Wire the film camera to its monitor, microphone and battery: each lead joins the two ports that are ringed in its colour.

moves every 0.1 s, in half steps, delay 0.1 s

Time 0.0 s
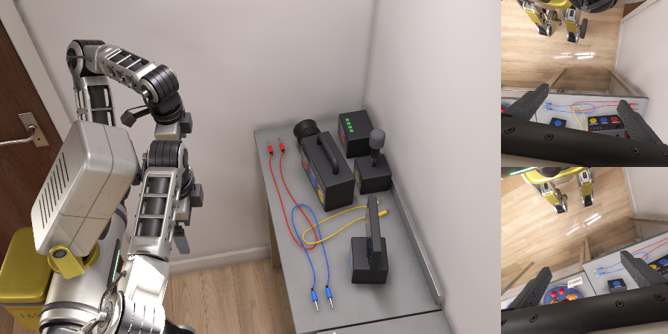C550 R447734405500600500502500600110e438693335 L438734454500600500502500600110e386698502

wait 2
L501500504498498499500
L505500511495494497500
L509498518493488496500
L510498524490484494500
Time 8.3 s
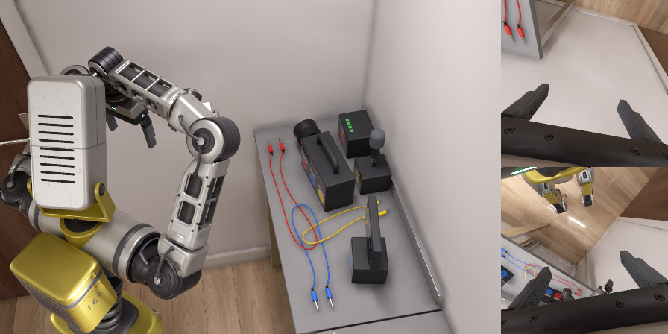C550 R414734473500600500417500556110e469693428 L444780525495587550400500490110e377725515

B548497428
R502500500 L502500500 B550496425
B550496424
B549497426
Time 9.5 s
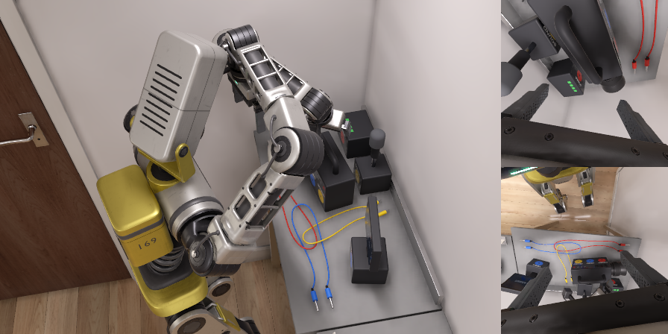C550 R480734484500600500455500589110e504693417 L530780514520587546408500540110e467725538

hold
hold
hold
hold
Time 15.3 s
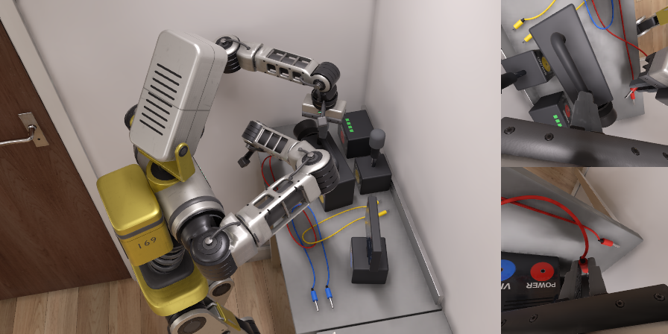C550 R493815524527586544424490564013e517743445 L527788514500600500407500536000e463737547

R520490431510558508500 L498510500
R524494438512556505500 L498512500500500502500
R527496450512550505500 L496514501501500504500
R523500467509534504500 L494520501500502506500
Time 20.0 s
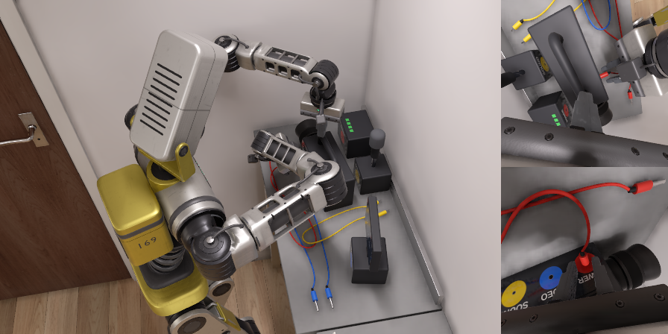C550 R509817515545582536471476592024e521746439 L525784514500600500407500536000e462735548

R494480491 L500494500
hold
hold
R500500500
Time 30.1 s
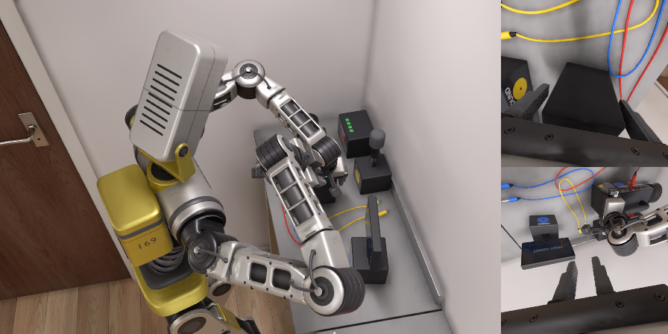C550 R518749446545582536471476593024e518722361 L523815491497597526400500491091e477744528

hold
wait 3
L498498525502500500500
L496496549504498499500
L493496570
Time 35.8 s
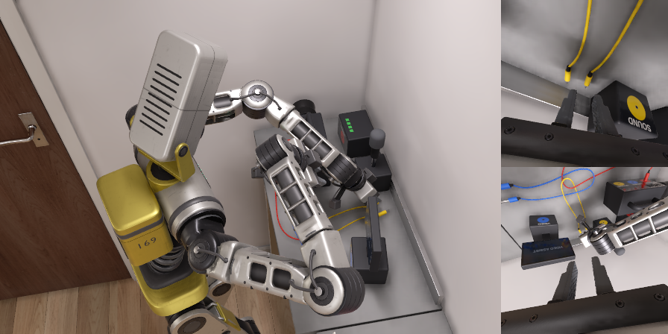C550 R518749446545582536471476593024e518721361 L562822483548586520456503590026e482751514

L507540504
L502530500
L500516500
hold
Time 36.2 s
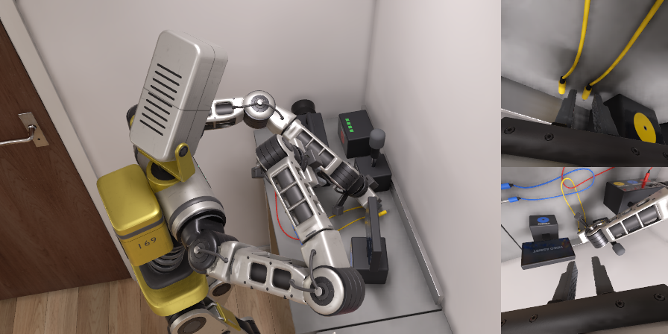C550 R518749446545582536471476593024e518721361 L563831484547586520455503589026e482757511

hold
L500500500500500500474
hold
hold
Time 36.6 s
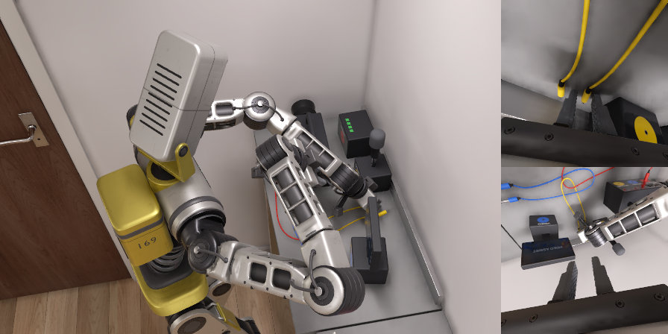C550 R518749446545582536471476593024e518721361 L563831484548586521455503589010e482757511

hold
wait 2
L500500500500500500510
hold
hold
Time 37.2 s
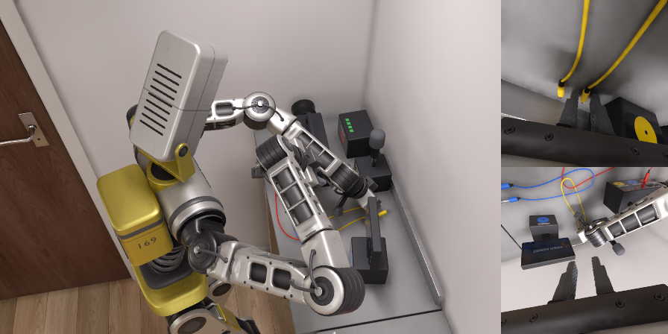C550 R518749446545582536471476593024e518721361 L563831484548586521455503589019e482757511

hold
L500502500502500500500
L500506500506502500500
L500506498506502500481
hold
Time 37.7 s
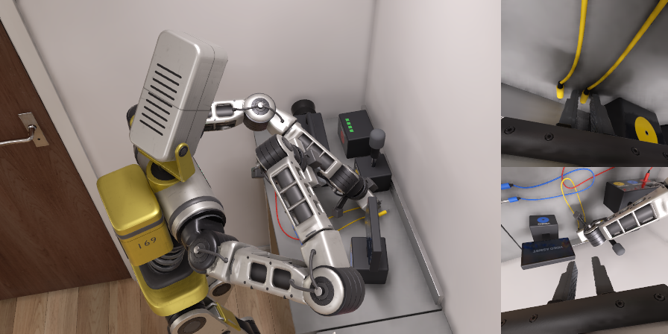C550 R518749446545582536471476593024e518721361 L563832484548585523456501590019e482758510

hold
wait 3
L498496499
L494486500500500502500
L486470501504502501500
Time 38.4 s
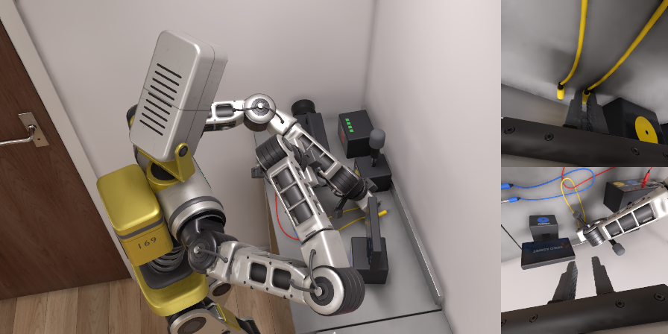C550 R518749446545582536471476593024e518722361 L563831484548585523456500590009e483757510

L473458501509504502500
L457456503524510506500
L444458506538516511500
L435462512551520514500
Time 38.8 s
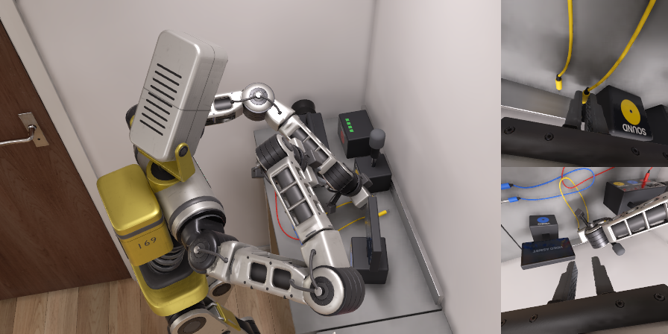C550 R518749446545582536471476593024e518721361 L557823484547583529460491591009e482750513

L435466521558522518500e502470483
L448474532559522520500e502498491
L465480540553518522500e501510498
L482486534537512517500
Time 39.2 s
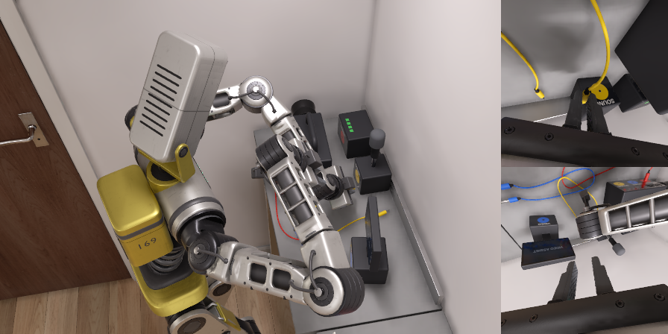C550 R518749446545582536471476593024e518722361 L543816490545570556481446582009e482744512

L495494522523506511500e501506496
L501496512e500510502
Le500506502
hold
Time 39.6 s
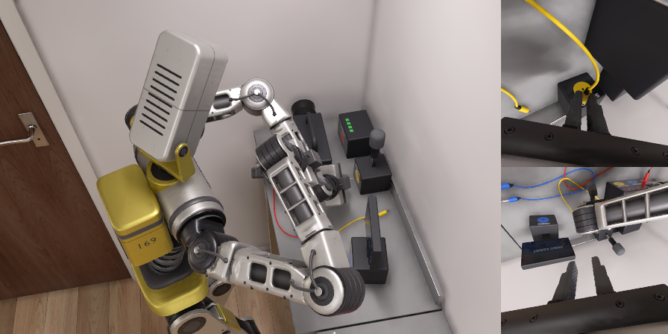C550 R518749446545582536471476593024e518722361 L542814494543563564488433574009e483745511

hold
hold
hold
L496512509500502500500
L495524520
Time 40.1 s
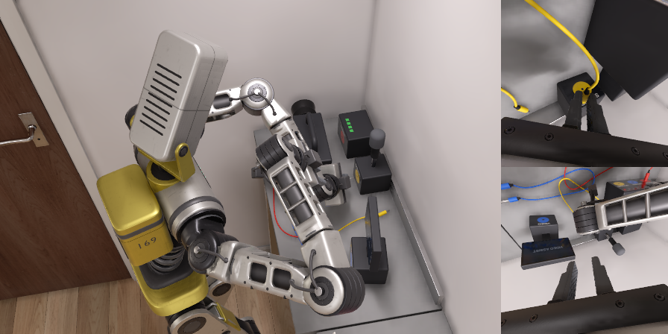C550 R518749446545582536471476593024e518722361 L542814495543563564488434574009e483745511

L496532526
L499532527
L504526524502500500500
L511518520
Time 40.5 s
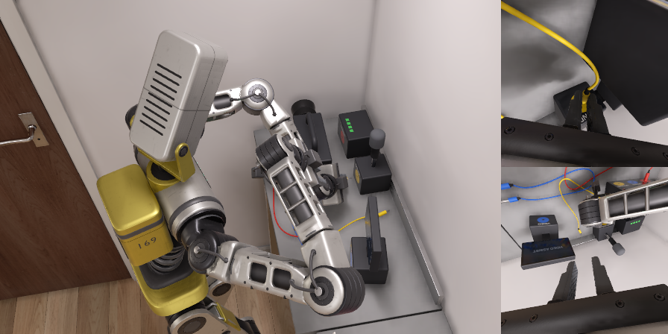C550 R518749446545582536471476593024e518722361 L542821501544563564488433573009e482748515

L517510512500502500500
L522502507e500514502
L519500503e500520500
L517500504e500516500
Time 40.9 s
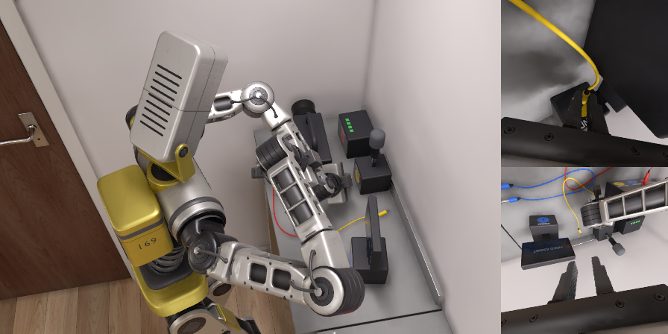C550 R518749446545582536471476593024e518722361 L546823503544563564489433573009e482751515

L517498502e500510498
L517500502
L511500501
hold
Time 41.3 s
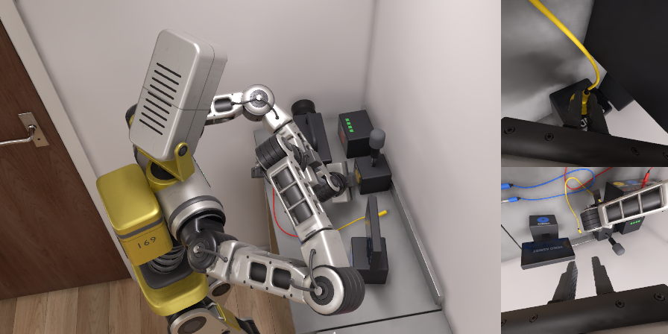C550 R518749446545582536471476593024e518721361 L548823503543563564489433573009e482753514

hold
L513498503
L522496505501502496500
L526492506
L526490506502504493500
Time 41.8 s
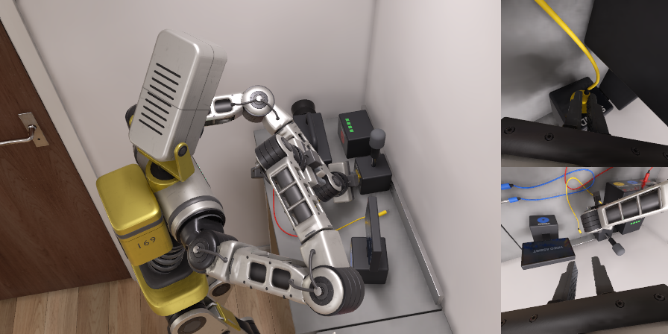C550 R518749446545582536471476593024e518721361 L550823503544563564489433573009e482753514

L531488507502504491500
L537486509
L537484509503506489500
L533486508503506489500
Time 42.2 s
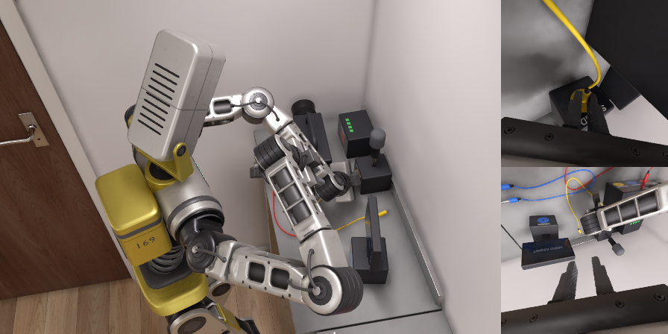C550 R518749446545582536471476593024e518721361 L550822503542563565489433573009e482754512

L533486508
hold
hold
L524490506502504491500
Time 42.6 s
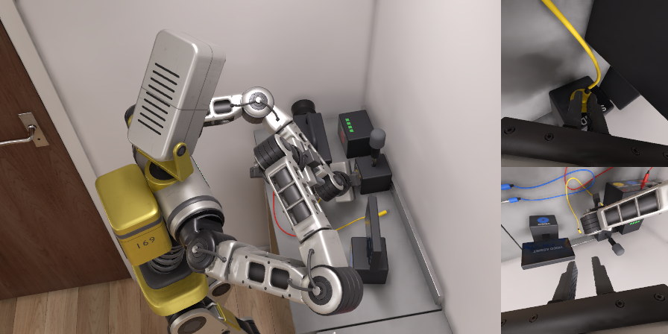C550 R518749446545582536471476593024e518721361 L550822503543563564489433573009e482754513

L514494505502504493500
L504498501501502496500
L498502499500502498500
L498502499500500500500
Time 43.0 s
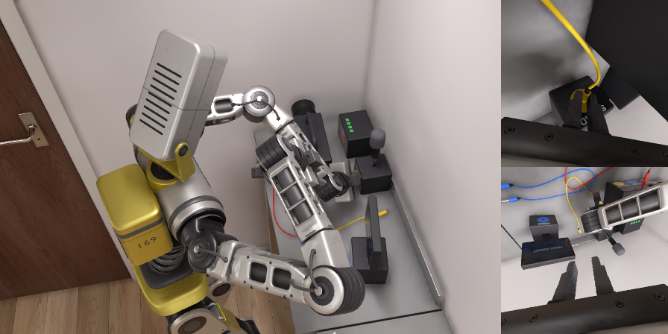C550 R518749446545582536471476593024e518721361 L550823503544563564488433574010e482753514

hold
hold
L498502499500500502512
hold
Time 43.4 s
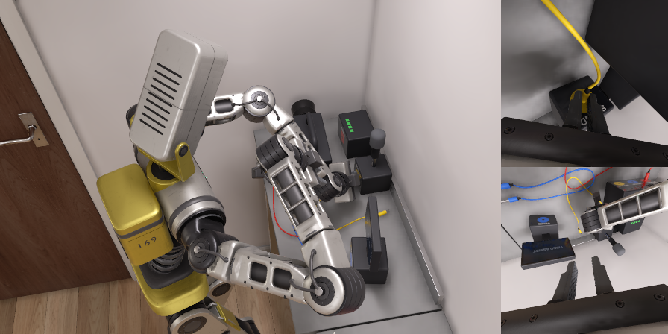C550 R518749446545582536471476593024e518721361 L550823503544563564488433573015e482753513

L498498499
L496492493
L495486487
L494478477
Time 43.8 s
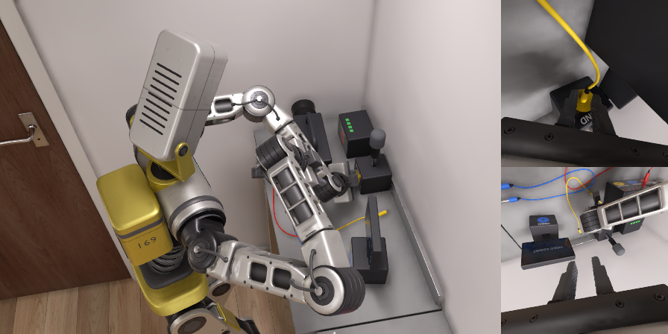C550 R518749446545582536471476593024e518721361 L549822502544563565489433573022e482753513

L493472473
L492476477
L494484485
L498492492
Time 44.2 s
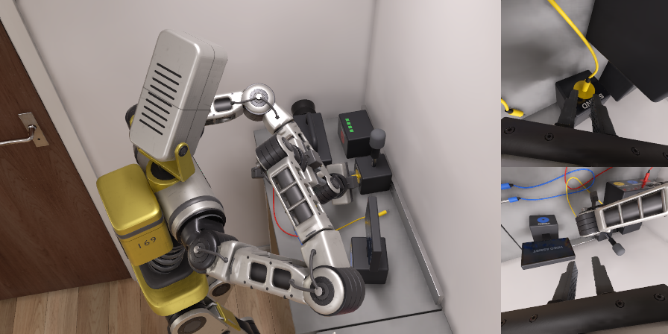C550 R518749446545582536471476593024e518721361 L547816497544563564489433573022e483749511

hold
hold
L500494494493502498500
L502488483484502494504
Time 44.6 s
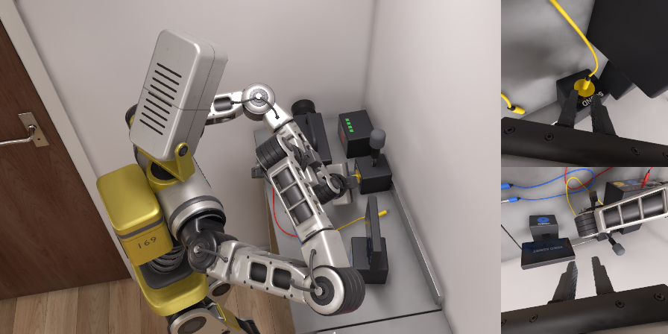C550 R518749446545582536471476593024e518721361 L547816496544563564489433574022e483749511

L514484467470504489500
L528486449457508484504
L546496439450508482500
L558510436446508483500
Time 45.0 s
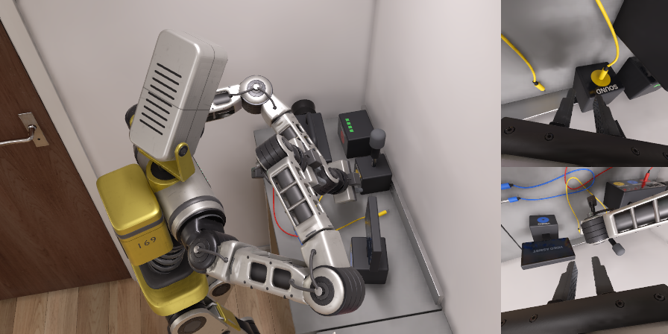C550 R518749446545582536471476593024e518721361 L553813486554574540487461591030e481748517

L556524445446508483500
L547530457452508483500
L532526473466506488500
L516518483478504493500
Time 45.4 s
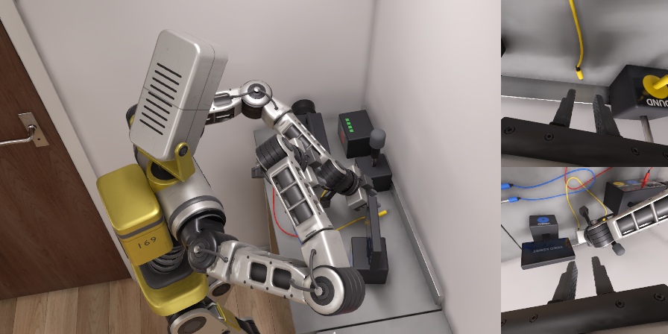C550 R518749446545582536471476593024e518721361 L563818476563577510489495599030e480756520

L506510492489504497500
hold
L500502500500500500500
hold
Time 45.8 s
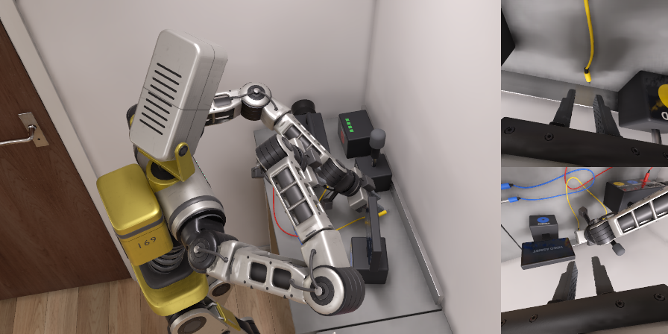C550 R518749446545582536471476593024e518721361 L564819475564576505491500600030e480757521

L500504500
L506516500
L513530501
L515538502
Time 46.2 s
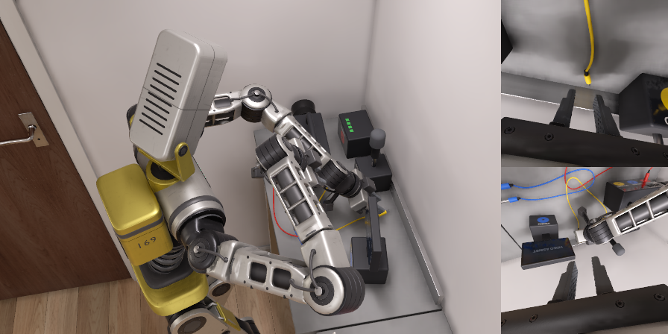C550 R518749446545582536471476593024e518721361 L565822475564577506491500600030e480758520

L515542500500498500500
L511538501
L504530499
L500516502
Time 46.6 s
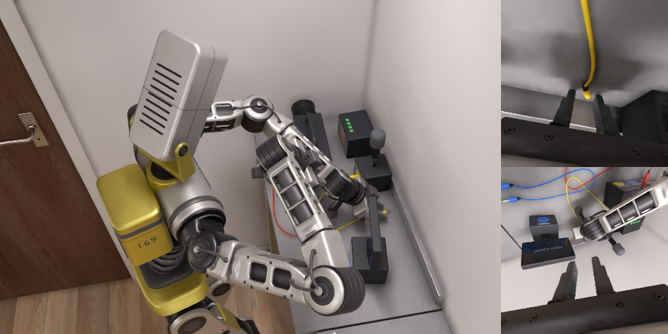C550 R518749446545582536471476593024e518721361 L568831475564577506490500599030e480764515

L500506500
hold
L500504500500500500470
hold
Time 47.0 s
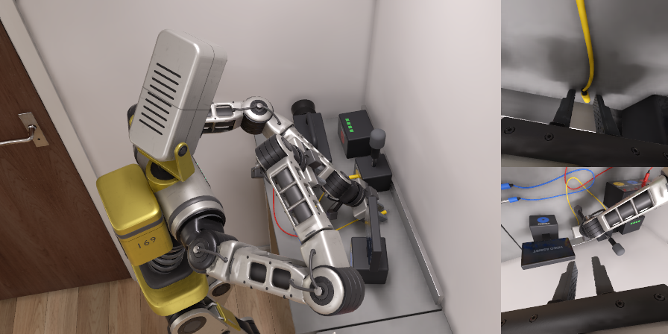C550 R518749446545582536471476593024e518721361 L568831475564576506490500599030e480765515

hold
hold
hold
hold
R502504510499504504496 L496494501
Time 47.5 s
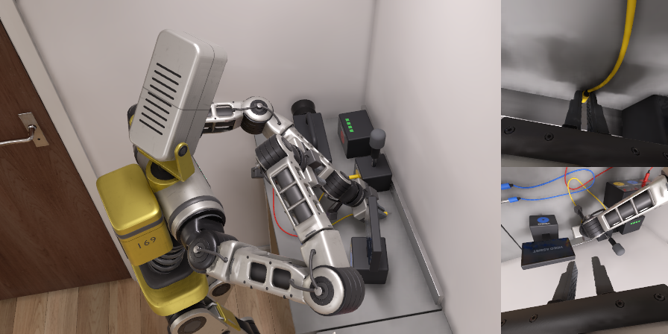C550 R518749446545582536471476593024e518721361 L568831475564576506490500599010e480765515

R502512524501510510491 L490482502500500502500
R503522545502518516500 L471464509502500501500e493478537
R504532563502526522496 L448456513506500500500
R505542577501532527500 L426456519515500500500
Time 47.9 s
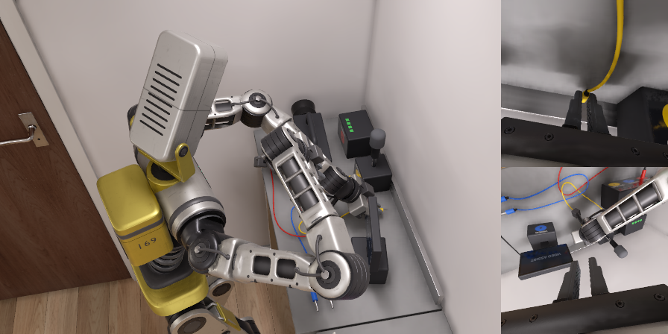C550 R519754455539587531487472595011e522719372 L561825476564576508490498599010e479760522

R505550585501534527497 L411460523523500500500
R506554587501536527500 L403466525527500501500
R506556587499536527493 L402470527532500502500
R505560585498538525500e508510595 L400476527532500504500
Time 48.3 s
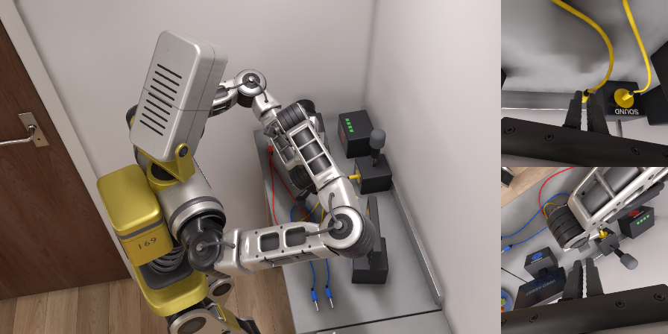C550 R521766474527594521519473595000e528720394 L541817482564573522491478597010e476751530

R502562582498538523500 L400478527532500504500
R502564580495538522500 L398480530532500504500
R501568578493538522500 L398482530532500504500
R498572575493540520500 L399486532532500504500
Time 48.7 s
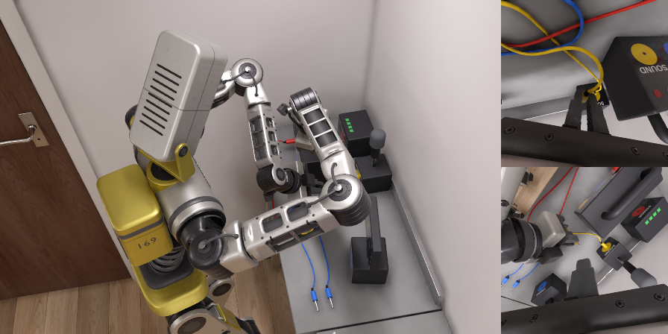C550 R522780492514598511550483585000e528725415 L519813489563568538492456590010e475744532

R497574569492540518500 L401490531532500504500e508484482
R495572555492536518500 L414500536530498505500e513472470
R496566540492532517500 L434510541528498505500e516466457
R500550523494524510500 L461512535519498503500e510480475
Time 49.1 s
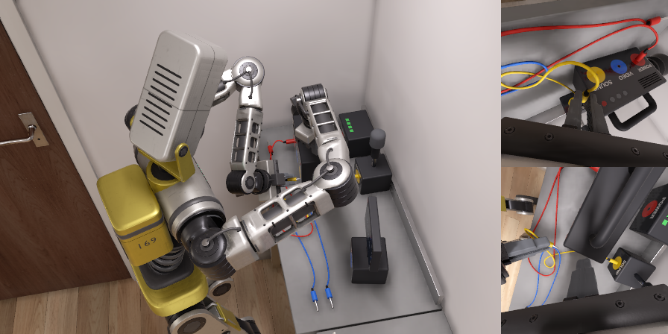C550 R521794504503600503571496570000e525733429 L502812496562560551493439579010e476741529

R498534509495516505500 L480510526511498503500e503496489
R499522502 L491508513507500502500e502504500
R500514500 Le502502500
R501510498 L500500500
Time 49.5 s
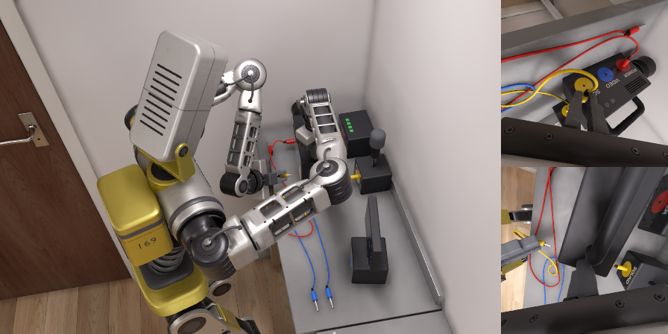C550 R521801506500600499578500563000e524739434 L498814500560557556494433574010e478739525

R500510498500500502500
R498510499499500502500
R495516497497500503500
R491520496495498503500
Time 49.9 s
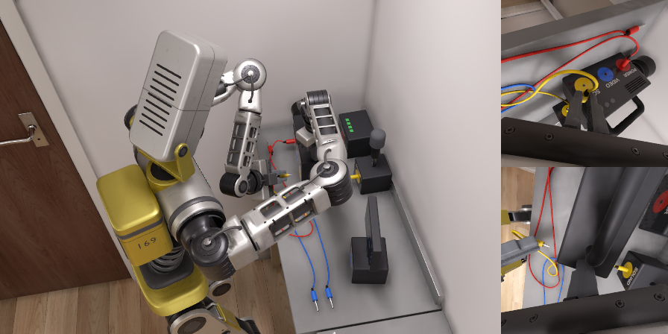C550 R521802506499600499578501563000e524739434 L498814500561556556494433574010e478738525

R484524496495498505500
hold
hold
hold
L499514513
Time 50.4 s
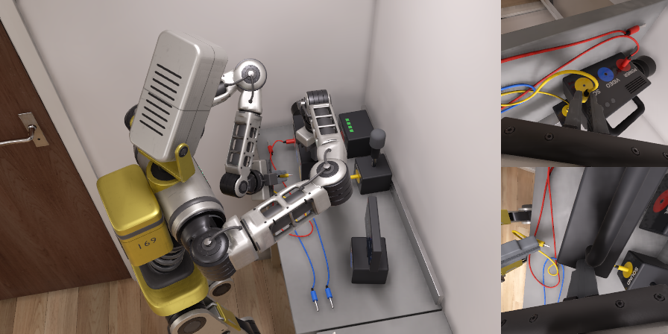C550 R521802506499600499578501562000e524739434 L498814500561556556494433574010e478739525

L498526525
L500532533498498500500
L504532532
L510524524
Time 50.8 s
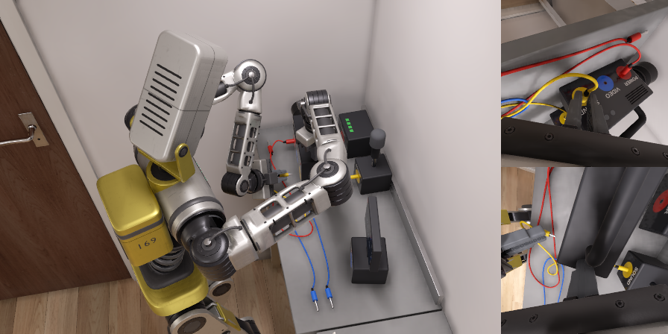C550 R521802506500600499578501562000e524739434 L498821506560557556494433574010e477741528

L518512516
L523504511
L522502505
L519500503
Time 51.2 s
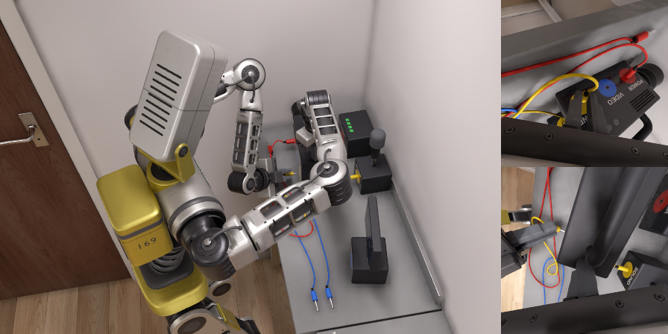C550 R521802506499600500578501562000e524739434 L503822509560557556494433574010e476741529

L517500502
L511500501
hold
hold
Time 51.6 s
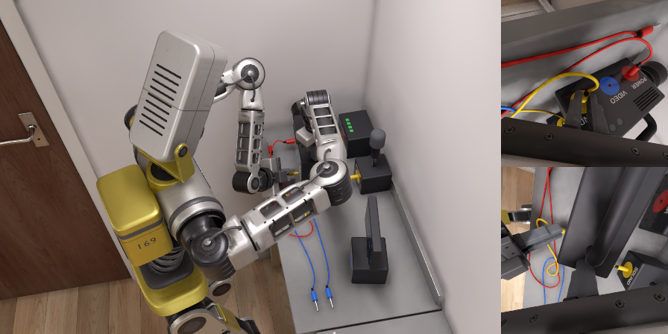C550 R521802506500600500578501562000e524739434 L504822509559557557494433574010e476740529

R482526494 L513496501499502496500
L521494501500502494500
R480526495494496508500 L525492502
R478526495 L530490503502502491500
R476528494 L533488502501504489500
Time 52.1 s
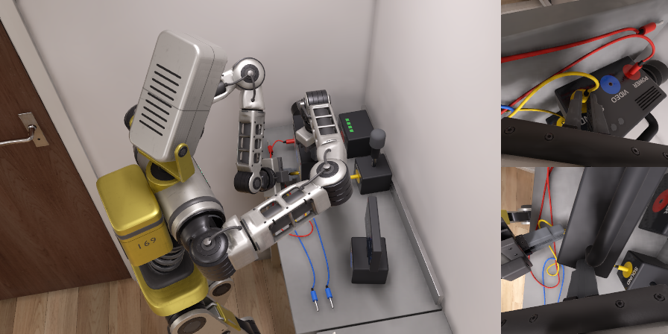C550 R521802506500600499578501562000e524739434 L506822509559557556493433574010e476740529

R474528494 L533486502501504489500
hold
R474528494494494510500
L532486502
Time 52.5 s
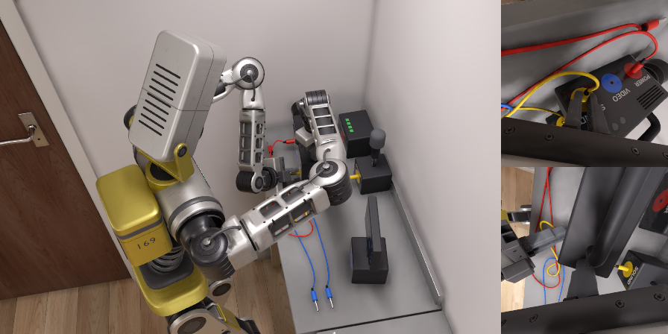C550 R521802505500600500578500562000e524739434 L507822509560557556493434574010e476740529

hold
L530486503
R478526495 L521490503502504491500
R480526495 L513494503502502493500
R483526496496496507500 L505498503501502496500
R484526496 L497500503500502498500
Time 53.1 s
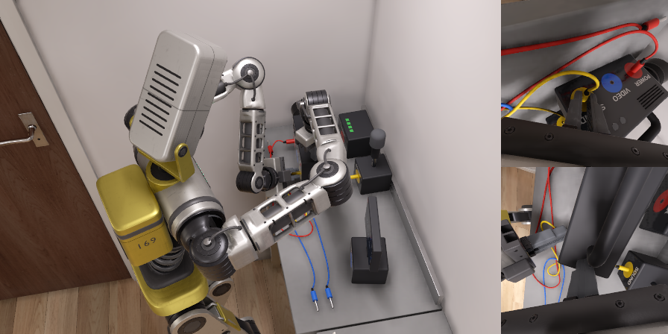C550 R521802505499600499578501562000e524739434 L507822509560557556493433574010e476740529

R486526495 L496502501500500500500
hold
hold
L496502501500500502512
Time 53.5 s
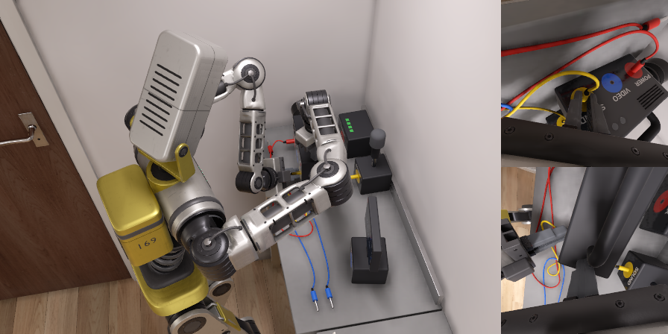C550 R521802505499600499578501562000e524739434 L507822509561556556493433574010e476740529

R489522497 L494500501
R493508498499498502500 L495494495
R498490499500498500500 L495486487
R498472500500500500500 L490478478
